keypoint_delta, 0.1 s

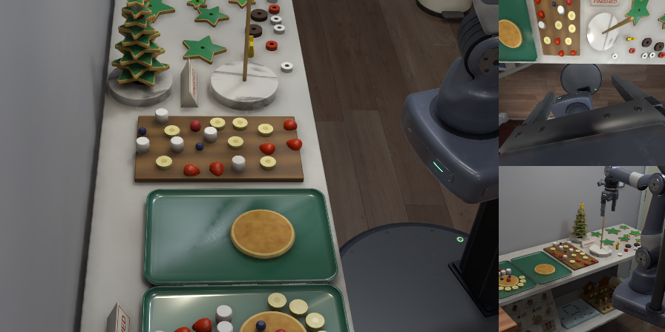R 168 755 1337, 0 100 0, -36 0 93, 110. Base. Camera 1081, 4 68 74, 100 -5 0

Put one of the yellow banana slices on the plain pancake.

R499501494500500501500498501 B517527500
